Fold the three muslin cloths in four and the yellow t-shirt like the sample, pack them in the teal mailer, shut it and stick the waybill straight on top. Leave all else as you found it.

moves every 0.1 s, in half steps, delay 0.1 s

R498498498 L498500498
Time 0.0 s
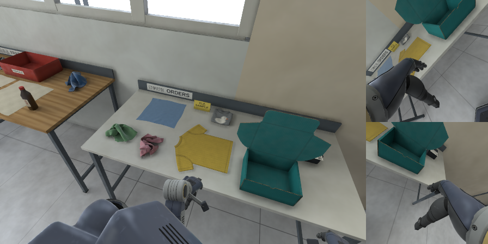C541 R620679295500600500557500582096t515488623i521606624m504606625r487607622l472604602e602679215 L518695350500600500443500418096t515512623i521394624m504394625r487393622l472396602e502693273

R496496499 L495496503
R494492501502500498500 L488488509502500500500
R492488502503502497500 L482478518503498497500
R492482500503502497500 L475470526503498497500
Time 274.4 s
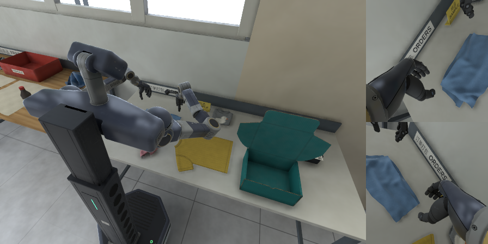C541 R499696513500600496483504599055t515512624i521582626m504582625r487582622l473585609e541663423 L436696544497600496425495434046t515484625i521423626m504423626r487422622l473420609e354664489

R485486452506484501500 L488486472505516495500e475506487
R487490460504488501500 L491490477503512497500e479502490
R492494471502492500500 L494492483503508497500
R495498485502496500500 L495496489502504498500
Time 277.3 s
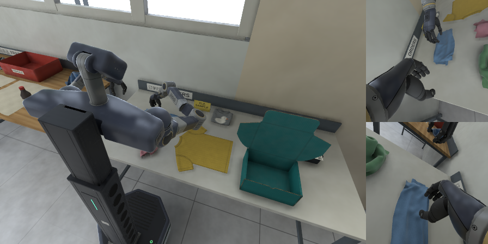C541 R456704522500600500417501556042t515519624i521575625m504576625r487576622l473578609e520664447 L393684535500600500404500473046t515484625i521423626m504423626r487422622l473420609e328664472

R449514519500486500500
R447514522502486500500
R449516521502484500500
R455518518500484500500
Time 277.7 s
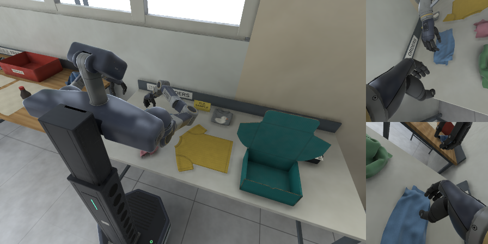C541 R446707526501600499412501547042t515519624i521575625m504576625r487576622l473578609e512663452 L393684535500600500404500473046t515484625i521423626m504423626r487422622l473420609e328664472

R462520514500486500500
R472522510502486500500
R485528505502488500500
R494532499500492500500
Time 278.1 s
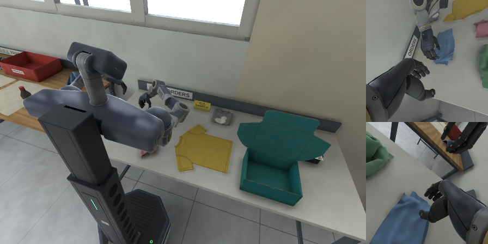C541 R437713531502600500406502535042t515519624i521575625m504576625r487576622l473578609e499663457 L393684535500600500404500473046t515484625i521423626m504423626r487422622l473420609e329664472

R500534498
R502536498
R502530498e492506500
R501522496
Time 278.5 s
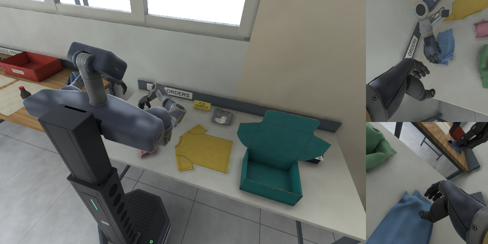C541 R437720531501600499406502533042t515519624i521575625m504576625r487576622l473578609e497666457 L393684535500600500404500473046t515484625i521423626m504423626r487422622l473420609e329664472

R502514498
R501516496
R502514498
R502514498
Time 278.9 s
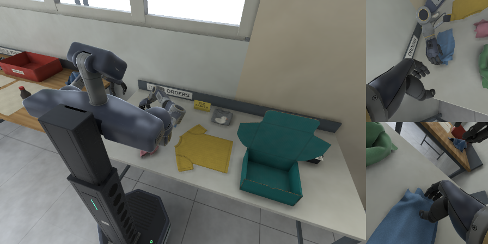C541 R437724531502600499406502533042t515519624i521575625m504576625r487576622l473578609e496667457 L393684535500600500404500473046t515484625i521423626m504423626r487422622l473420609e329664472

hold
hold
hold
Rm500500501
hold
